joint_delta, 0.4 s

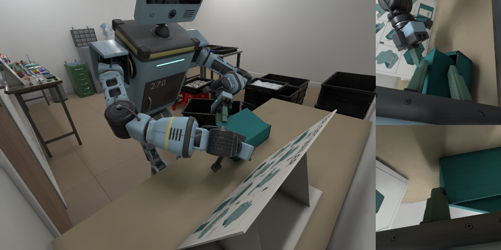R joints 100 26 -76 59 -57 65 -75, 632 -67 52, -4 80 -60, -100 -5 0, 0. L joints 84 33 -73 122 -155 49 -21, 500 -33 103, 57 -70 -44, -60 2 -80, 36. Torso joints 377. Base. Camera 886 -575 478, -64 59 -50, 70 71 -5

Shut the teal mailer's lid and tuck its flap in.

R500500500502500500500501 L554498483480612515514499 B500500500
